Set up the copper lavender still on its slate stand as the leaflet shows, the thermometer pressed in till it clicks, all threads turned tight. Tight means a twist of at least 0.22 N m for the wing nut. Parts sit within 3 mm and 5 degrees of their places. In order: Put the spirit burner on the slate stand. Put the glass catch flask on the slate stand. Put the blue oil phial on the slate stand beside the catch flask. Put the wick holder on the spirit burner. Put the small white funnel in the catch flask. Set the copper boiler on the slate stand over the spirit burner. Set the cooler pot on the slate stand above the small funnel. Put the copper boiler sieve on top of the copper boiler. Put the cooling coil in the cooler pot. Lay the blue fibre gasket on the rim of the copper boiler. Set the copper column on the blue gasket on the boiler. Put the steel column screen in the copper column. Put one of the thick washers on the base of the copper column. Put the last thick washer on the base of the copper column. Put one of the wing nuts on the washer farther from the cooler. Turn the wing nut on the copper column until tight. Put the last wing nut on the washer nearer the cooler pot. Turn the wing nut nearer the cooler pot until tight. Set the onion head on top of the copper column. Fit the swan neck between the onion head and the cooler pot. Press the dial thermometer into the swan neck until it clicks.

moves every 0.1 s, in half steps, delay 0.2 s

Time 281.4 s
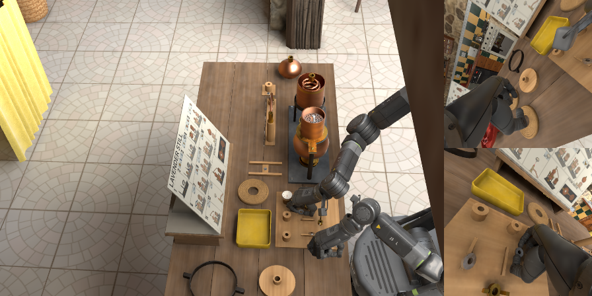C548 R553906530500600500406500534008t517530606i518563608m507545564r490542558l478541553e614862592 L564870464497594466600500492014t517473606i518432608m506456574r490460566l478461560e646838426

R503420511500494500500
R505400521500490500500
R507390533500486500500e472468537
R508392545500484500500e469464549
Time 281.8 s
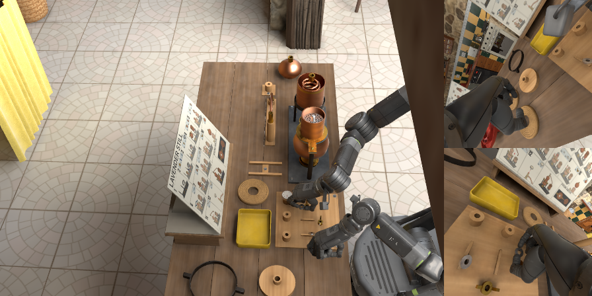C548 R553893532500600500405500531008t517530606i518563608m507545564r490542558l478541553e611859596 L564870464497594466600500492014t517473606i518432608m506456574r490460566l478461560e646838426

R511396553500482500500e464448565
R513398561500478500500e462432582
R514402568501476498500e471434584
R516410574499476497500e488452579
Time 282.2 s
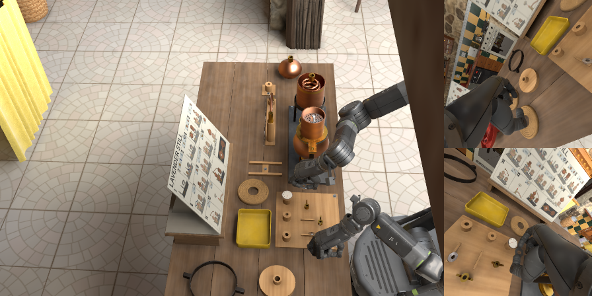C548 R555871541499600500402499520008t517530606i518563608m507545564r490542558l478541553e603849609 L564870464497594466600500492014t517473606i518432608m506456574r490460566l478461560e646838426

R515414578499476497500
R515416583500474500500e503452585
R516418585500474500500e507438594
R517422588500474500500e517428601
